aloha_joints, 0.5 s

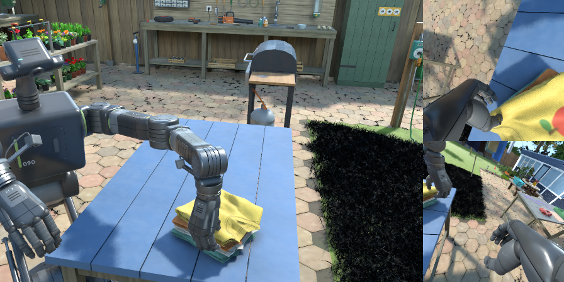R joints 113 35 -80 88 -99 71 -137, 612 -88 211, 0 18 -98, 96 28 5, 36, tips 15 22 124, 21 72 125, 4 72 125, -12 73 121, -27 74 109. L joints 107 20 -88 31 92 -91 -65, 676 291 95, -5 54 -84, -24 81 53, 30, tips 15 -24 125, 21 -69 125, 4 -69 125, -13 -69 122, -27 -72 110. Torso joints 171. Base. Camera 1277 -154 708, -74 53 -42, 58 82 2
[1.869, 0.345, -1.530, 0.541, 1.600, -1.594, -1.142, 0.31, 0.015, -0.024, 0.125, 0.021, -0.069, 0.125, 0.004, -0.069, 0.125, -0.013, -0.069, 0.122, -0.027, -0.072, 0.110, 1.968, 0.607, -1.393, 1.540, -1.723, 1.235, -2.389, 0.37, 0.015, 0.022, 0.124, 0.021, 0.072, 0.125, 0.004, 0.072, 0.125, -0.012, 0.073, 0.121, -0.027, 0.074, 0.109, 0.171, 0.000, 0.000, 0.000]

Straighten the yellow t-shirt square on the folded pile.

[1.903, 0.542, -1.426, 0.847, 1.642, -1.532, -0.988, 0.31, 0.015, -0.025, 0.125, 0.021, -0.069, 0.126, 0.004, -0.069, 0.125, -0.013, -0.069, 0.122, -0.027, -0.072, 0.110, 1.968, 0.607, -1.393, 1.539, -1.723, 1.235, -2.389, 0.37, 0.015, 0.022, 0.124, 0.021, 0.072, 0.125, 0.004, 0.072, 0.125, -0.013, 0.072, 0.122, -0.027, 0.074, 0.109, 0.171, 0.000, 0.000, 0.000]
